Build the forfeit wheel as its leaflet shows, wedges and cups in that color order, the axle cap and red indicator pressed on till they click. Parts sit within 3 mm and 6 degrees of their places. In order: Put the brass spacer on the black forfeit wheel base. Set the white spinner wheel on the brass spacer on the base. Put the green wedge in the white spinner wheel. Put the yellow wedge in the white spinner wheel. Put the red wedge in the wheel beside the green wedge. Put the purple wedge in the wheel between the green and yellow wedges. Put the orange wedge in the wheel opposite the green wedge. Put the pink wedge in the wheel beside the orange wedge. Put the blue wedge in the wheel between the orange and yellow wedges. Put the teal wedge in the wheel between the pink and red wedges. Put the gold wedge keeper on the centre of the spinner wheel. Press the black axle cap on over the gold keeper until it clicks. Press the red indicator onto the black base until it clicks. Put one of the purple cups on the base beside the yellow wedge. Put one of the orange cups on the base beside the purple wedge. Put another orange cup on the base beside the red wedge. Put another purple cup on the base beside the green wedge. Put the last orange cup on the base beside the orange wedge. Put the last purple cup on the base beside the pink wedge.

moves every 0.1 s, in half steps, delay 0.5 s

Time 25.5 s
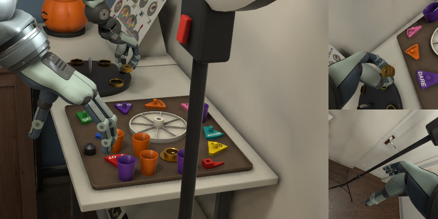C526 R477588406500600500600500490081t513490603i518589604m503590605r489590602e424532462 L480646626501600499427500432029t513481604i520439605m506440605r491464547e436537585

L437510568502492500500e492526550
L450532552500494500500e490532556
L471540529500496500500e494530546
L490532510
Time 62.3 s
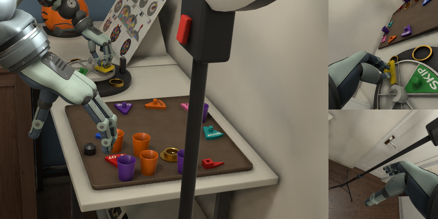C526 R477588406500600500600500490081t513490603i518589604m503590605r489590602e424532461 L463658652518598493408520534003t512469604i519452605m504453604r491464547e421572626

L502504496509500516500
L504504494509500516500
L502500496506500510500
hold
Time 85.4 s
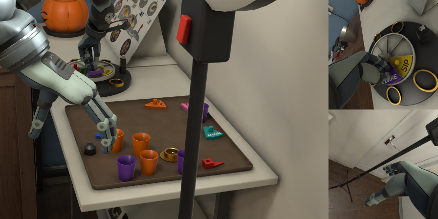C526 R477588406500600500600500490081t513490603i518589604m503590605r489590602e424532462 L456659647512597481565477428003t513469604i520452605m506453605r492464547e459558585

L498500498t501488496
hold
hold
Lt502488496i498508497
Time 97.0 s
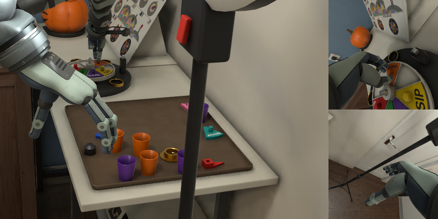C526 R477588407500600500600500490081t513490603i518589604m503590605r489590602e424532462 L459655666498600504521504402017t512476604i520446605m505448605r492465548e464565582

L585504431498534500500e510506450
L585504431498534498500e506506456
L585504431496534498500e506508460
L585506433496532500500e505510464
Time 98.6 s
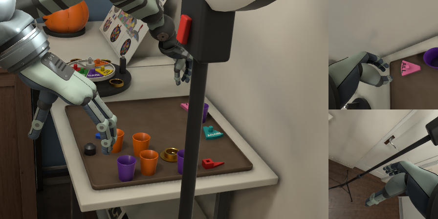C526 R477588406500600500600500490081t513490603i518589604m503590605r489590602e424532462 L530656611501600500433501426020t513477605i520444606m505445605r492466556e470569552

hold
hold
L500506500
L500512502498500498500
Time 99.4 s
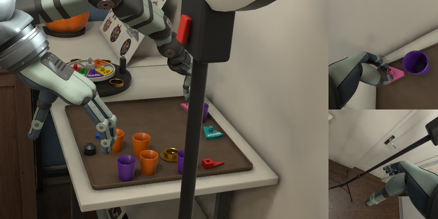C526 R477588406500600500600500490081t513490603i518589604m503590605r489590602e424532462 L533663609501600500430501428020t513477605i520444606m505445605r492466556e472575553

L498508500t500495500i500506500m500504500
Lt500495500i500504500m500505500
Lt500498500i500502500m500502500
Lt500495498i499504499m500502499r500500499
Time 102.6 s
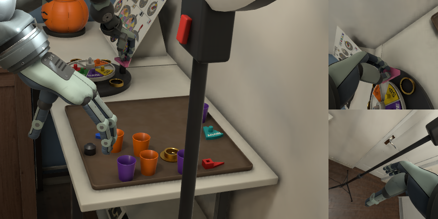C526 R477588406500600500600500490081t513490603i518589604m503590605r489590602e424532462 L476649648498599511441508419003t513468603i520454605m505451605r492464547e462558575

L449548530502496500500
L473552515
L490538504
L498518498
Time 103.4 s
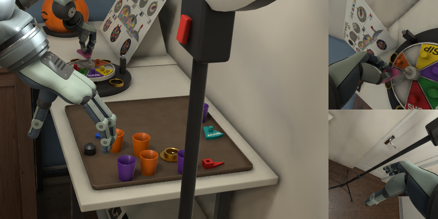C526 R477588407500600500600500490081t513490603i518589604m503590605r489590602e424532462 L449655668496599516447512416003t513468603i520454605m505451605r492464547e454563598

L498512494514506495500
L498512494
L498510494
L498506494
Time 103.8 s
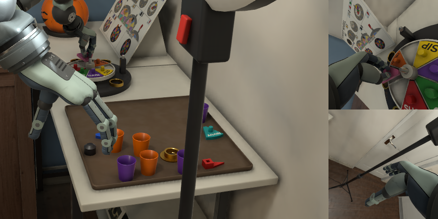C526 R477588406500600500600500490081t513490603i518589604m503590605r489590602e424532462 L449657668496599516447512416003t513468604i520454605m505451605r492464547e454564598

L500504494496500498500
L500502496490500496500
L498502498486500493500
L496504502484500493500
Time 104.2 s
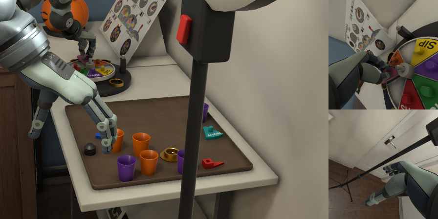C526 R477588406500600500600500490081t513490603i518589604m503590605r489590602e424532462 L449660667499598522446518418003t513468604i520454605m505451605r492464547e455566600

L496504504482500493500
L496502502
hold
hold
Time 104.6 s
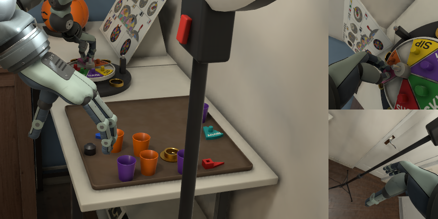C526 R477588406500600500600500490081t513490603i518589604m503590605r489590602e424532462 L449660666501598518446515417003t512468604i520454605m505451605r492464547e453566602

L498500500t501491497i499504499m500507497
Lt500497499i500501500m500502499
Lt500501500i500499500m500499500
hold
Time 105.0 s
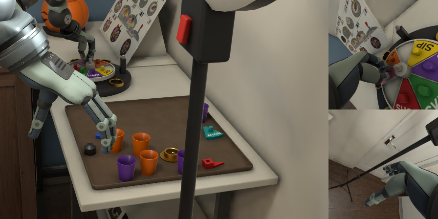C526 R477588406500600500600500490081t513490603i518589604m503590605r489590602e424532462 L449661667505600508446510416003t513468604i520454605m505451605r492464547e450565605

Lt500501500i500499499
Lt500502500m500499499
Lt500504500i500497499m500497499
Lt500505500i500497500m500496499
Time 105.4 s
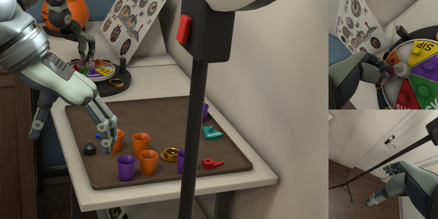C526 R477588406500600500600500490081t513490603i518589604m503590605r489590602e424532462 L449661667504600508446510416003t513468604i520454605m505450605r492464547e450566605

Lt500505500i499496500m500497500
Lt500505501i500499501m500500501
L498496498m500502501
L498486498t500504501
L500470496
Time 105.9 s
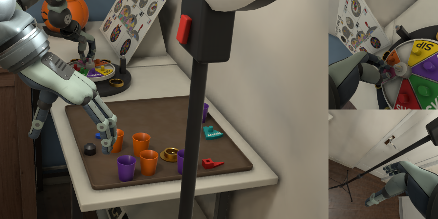C526 R477588406500600500600500490081t513490603i518589604m503590605r489590602e424532462 L449661667504600509446510416008t513470603i521451604m505447604r492464547e450566605

L509446484500498500500t500501500i500498500r500501503
L515432473m500499500r500501504
L511452476500498498500i499497500r500501504e491456466
Lr500501505e468460497
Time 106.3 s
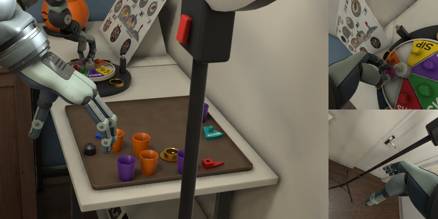C526 R477588406500600500600500490081t513490603i518589604m503590605r489590602e424532462 L449660667504600508446509416014t513474604i520449605m505447605r492464547e450565605

Lr500501504e455464514
L498500502r500501504e451466516
Le449470516
Le449474516
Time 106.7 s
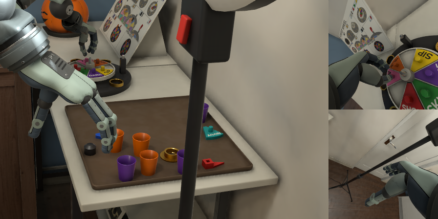C526 R477588406500600500600500490081t513490603i518589604m503590605r489590602e424532461 L451650663505600509448510415016t512475604i520447605m505447605r492465551e450557597

L511496476498498502500t500502500i500498500m501498500e470476497
L532492441498494502500e510474458
L549490418498490500500
L556496408498488500500m500499500
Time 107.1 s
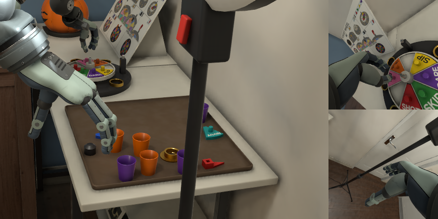C526 R477587407500600500600500490081t513490603i518589604m503590605r489590602e424532462 L451650664505600508448510415016t512475604i520446605m505446605r492466555e440550600

L554502406498486500500
L554502408498488500500
L552502408498488500500t500500501
L548504406498488500500
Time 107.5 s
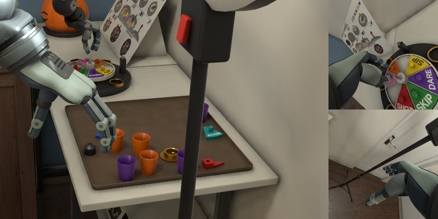C526 R477587407500600500600500490081t513490603i518589604m503590605r489590602e424532461 L456649656504600507450509414019t512477604i520445605m506445605r492466556e440544593

L544504404498488500500
L540504402496488500500
L534502399496488500500
L524504397496488500500e492508406
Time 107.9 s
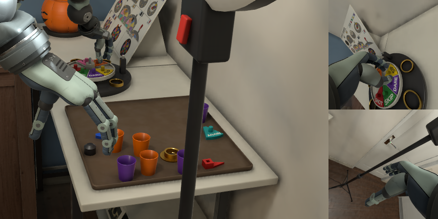C526 R477588406500600500600500490081t513490603i518589604m503590605r489590602e424532462 L468649636504600506458507409020t512477604i520444605m505444605r492466556e451544574

L516504395498488500500e481496435
L508504394498488500500e473484465
L500504394496488500500e475482481
L490506396496490502500e478484491
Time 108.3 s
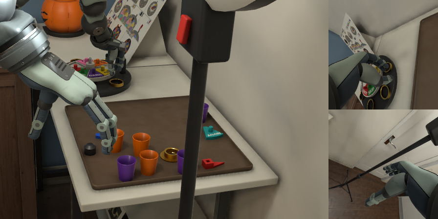C526 R477588406500600500600500490081t513490603i518589604m503590605r489590602e424532462 L478650613503600505467505406020t512477605i520444605m505444605r492466556e454546551

L484506393496492502500e486488499
L482506393496492502500e492494500
L484518403496492502500e506508492
L485538421498492500500e529530487
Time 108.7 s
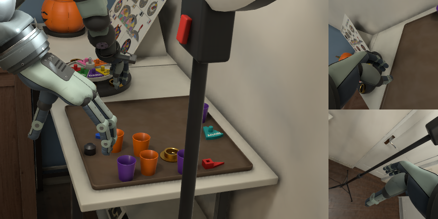C526 R477588406500600500600500490081t513490603i518589604m503590605r489590602e424532462 L480651593503600504475504403020t512477605i520444605m505444605r492466556e449544541

L488548447e537540481
L495544474498498500500e536538491
L498530494e528526503
Le514512507
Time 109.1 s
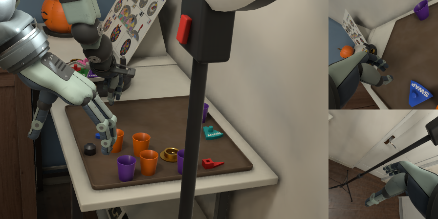C526 R477588406500600500600500490081t513490603i518589604m503590605r489590602e424532462 L477653571502600502481502402020t512477605i520444605m505444605r492466556e447543540

hold
hold
hold
hold
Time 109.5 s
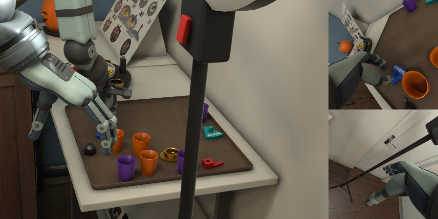C526 R477588406500600501600500490081t513490603i518589604m503590605r489590602e424532462 L476662561501600501485501401020t512477605i520444605m505444605r492466556e454550538

hold
L498500504
L498500504
hold
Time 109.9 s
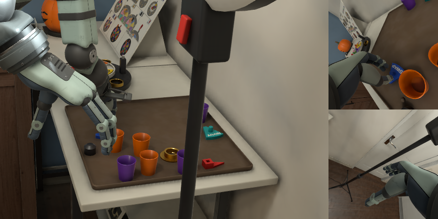C526 R477588406500600501600500490081t513490603i518589604m503590605r489590602e424532462 L475663561501600501484501401020t512477605i520444605m505444605r492466556e455550538

hold
L500508500
L498514500
L498518502
L498520502t500497500i500501500m500501500
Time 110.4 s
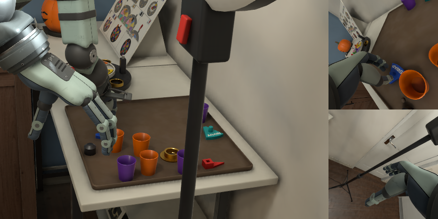C526 R477588406500600501600500490081t513490603i518589604m503590605r489590602e424532462 L475663561501600500484501401020t512477605i520444605m505444605r492466556e455550538

L498518502t500494500i500504500m500505500
L498516502
Lt500494500i500504500m500505500
Li500504500m500505500
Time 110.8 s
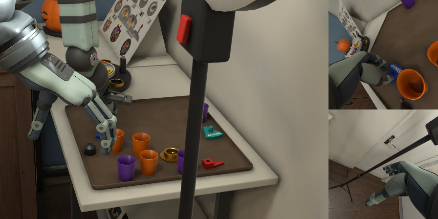C526 R477588406500600501600500490081t513490603i518589604m503590605r489590602e424532462 L476666561501600500484501401020t512477605i520444605m505444605r492466556e456552538

Li500504500m500504500
Lt500497499i500501500m500501500
Lt501491497i500502499m500503498r500500499
Lt502485494i499504498m499505497r500500497
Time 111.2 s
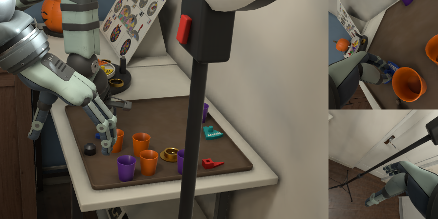C526 R477588406500600501600500490081t513490603i518589604m503590605r489590602e424532462 L476669561501600500484501401010t512471605i520448605m505449605r492466556e459555537

Li499505498
Lt501487495i499506498m499506497
Lt501490496i499506498r500500498
Lt500493497i499505498m500504498r500500498
L498498502r500500498
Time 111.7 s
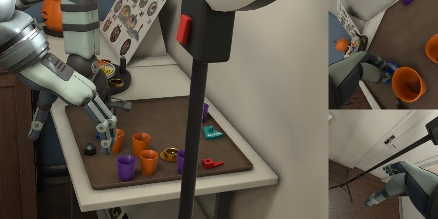C526 R477588406500600501600500490081t513490603i518589604m503590605r489590602e424532462 L476669561501600500484501401006t513469604i520450605m506451605r492466555e459555537

L498486502r500500498
L498470504r500500498
L499450518
L500436540500498500500r500499498
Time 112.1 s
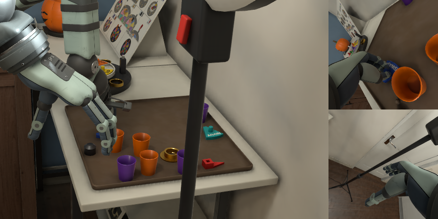C526 R477588406500600501600500490081t513490603i518589604m503590605r489590602e424532462 L476669561501600500484501401004t513467604i520450605m504451604r492466552e458555537

L501444570502494496500
L502464594504494492500
L502476606504494492500
L498480606502492494500r500499499
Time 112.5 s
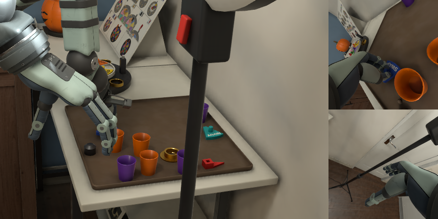C526 R477588406500600501600500490081t513490603i518589604m503590605r489590602e424532462 L476664562501600500484501401004t513468604i520450605m504452604r492466550e455550539

L492482606502492494500
L488484606504492494500
L484486605504492494500
L484486605502492494500
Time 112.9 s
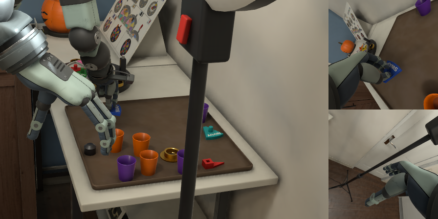C526 R477588406500600501600500490081t513490603i518589604m503590605r489590602e424532462 L476654578505600502488503401004t513468604i520450605m504452604r492465548e451543551

L482488605502492496500
L480488605502492496500e469500581
L478488603502492496500
L476488603502492496500t499492498r500499500
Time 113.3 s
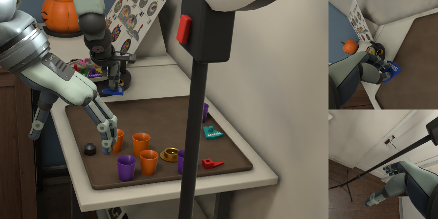C526 R477588406500600501600500490081t513490603i518589604m503590605r489590602e424532462 L475651600509600505494505400004t513468604i520450605m504452604r492464547e449541566

L476488603502492496500
L478490603500492494500
L478492603502492494500e483512537
L476498599502494496500e505516520
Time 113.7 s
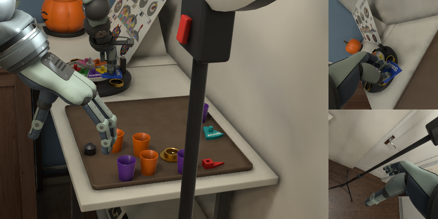C526 R477588406500600500600500490081t513490603i518589604m503590605r489590602e424532462 L471648626512599506501506400004t513468604i520450605m504452604r492464547e442541583

L481522579502494496500e527532521
L486548553
L491552526t501491497
L496538508
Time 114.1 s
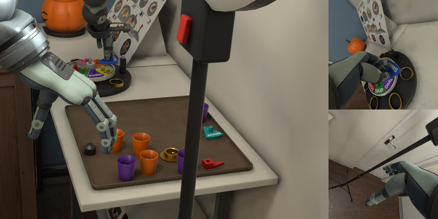C526 R477588406500600500600500490081t513490603i518589604m503590605r489590602e424532462 L468646645514599507506506400004t512468604i520450605m504451604r492463547e435542595

L498516498
L498502496i499505498
hold
hold
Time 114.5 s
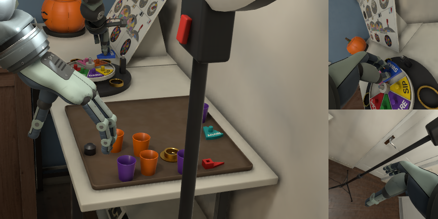C526 R477588406500600500600500490081t513490603i518589604m503590605r489590602e424532462 L464653661516598508509507401004t512468604i520450605m504451604r492463547e440550601

hold
hold
L496498496
hold
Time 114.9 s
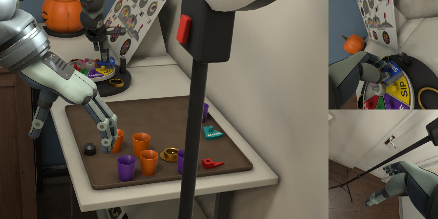C526 R477588406500600500600500490081t513490603i518589604m503590605r489590602e424532461 L465656661516598508509507401004t512467604i520451604m504451604r492463547e441552602

hold
hold
L498504498494496500500
L496510498490492498500
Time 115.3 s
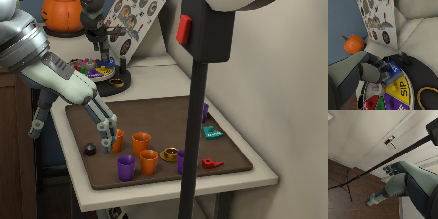C526 R477588406500600500600500490081t513490603i518589604m503590605r489590602e424532462 L465657661516598508509507401004t512467604i520451604m504451604r492463547e441552602

L494512498492494498500
L494510500
L492506498500500502500
L492502496498500504500
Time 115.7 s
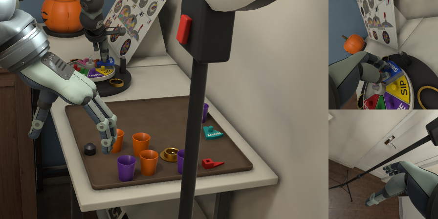C526 R477588406500600500600500490081t513490603i518589604m503590605r489590602e424532462 L464657661516598507510505401004t512467604i520451604m504451604r492463547e441552602

L494502498496500510500
L498502500495500514500
L502504500495500516500
L504504500493500516500
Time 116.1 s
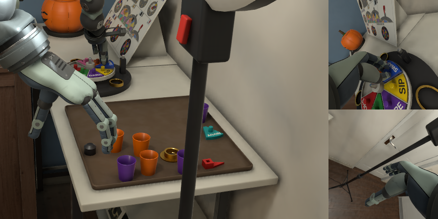C526 R477588406500600500600500490081t513490603i518589604m503590605r489590602e424532462 L464660661516599504513502401004t512467604i520450604m504451604r492463547e440553604

L502502498496506512500
L500498496498510504500
L500498494500508500500
hold
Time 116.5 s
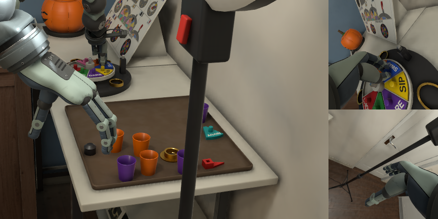C526 R477588406500600500600500490081t513490603i518589604m503590605r489590602e424532462 L463660660509600501513500401004t512467604i520450604m504451604r492463547e443555603

L498498498
hold
Lt500494498i499504499m500503499
Lt500498500i500501500m500501500
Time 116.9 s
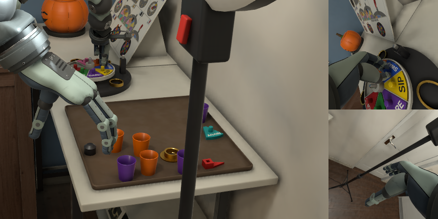C526 R477588406500600500600500490081t513490603i518589604m503590605r489590602e424532462 L464661660502600498509498400004t512467604i520450604m504451604r492463547e444555602

Lt500501500i500499500m500499500
hold
Lt500501500i500499500m500499500
Lt500501500i500499500m500499500
Lt500503500i500497500m500497500
Li500497500m500496500
Lt500504500i500498500m500497500
Li500501500m500499500
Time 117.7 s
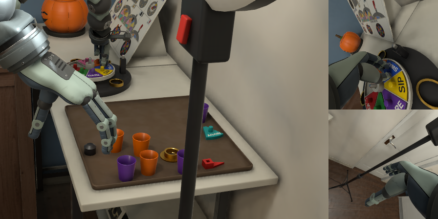C526 R477588406500600500600500490081t513490603i518589604m503590605r489590602e424532462 L464661660502600498508498400008t512469604i520448605m504450605r492463547e444555602

L498496498t500501500i500501500m500501500
L498484498
L500468496500502500500t500501500r500501502
L513450482500514500500t500502500m501500500r500501504
L529442465500528498500m501499500r500501504
L550458444502546498500r500501505
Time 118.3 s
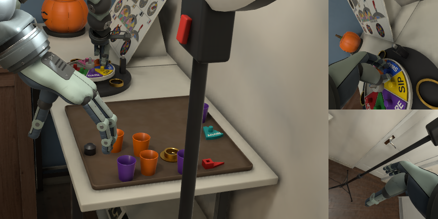C526 R477588406500600500600500490081t513490603i518589604m503590605r489590602e424532462 L464661660502600498508498400014t512473604i520446605m504446605r492463547e444555602

L565484427502562500500t501503500i500498501m500497501r500501504
L573500419502570500500r500501504
L575502419500570498500r500501502
L573500419500570498500i500499500m500499500
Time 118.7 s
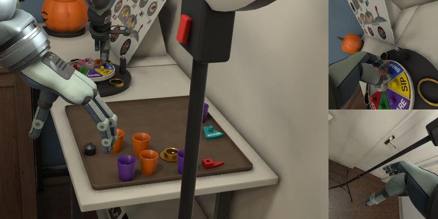C526 R477588406500600500600500490081t513490603i518589604m503590605r489590602e424532462 L467652657502600498498498400015t512474604i520447605m505447605r492465550e441548597

L571500419500570498500
L573502417500570498500
L573502417500570498500
L573502419500570500500
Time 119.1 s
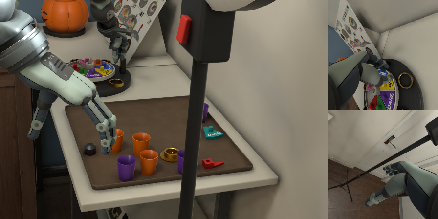C526 R477588406500600500600500490081t513490603i518589604m503590605r489590602e424532462 L482651640501600499452500412020t513477604i520445606m505445605r492466555e441544592

L573502421500570500500
L573500419500570498500
L573500419500570498500
L573500419500570498500
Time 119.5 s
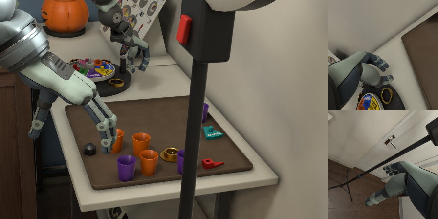C526 R477588406500600500600500490081t513490603i518589604m503590605r489590602e424532462 L496651625501600499419501442020t513477604i520445605m505444605r492466555e442545592

L573502419500570498500
L573502419500570500500
L573500421500570500500
L573500421500570498500
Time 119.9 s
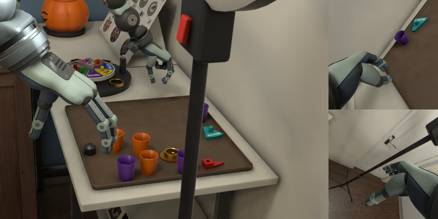C526 R477588406500600500600500490081t513490603i518589604m503590605r489590602e424532462 L512652608501600499401501490020t513477604i520444605m505444605r492466555e448550591

L571504423500566498500
L559522434500556500500
L544542452500542500500
L523544475500524498500
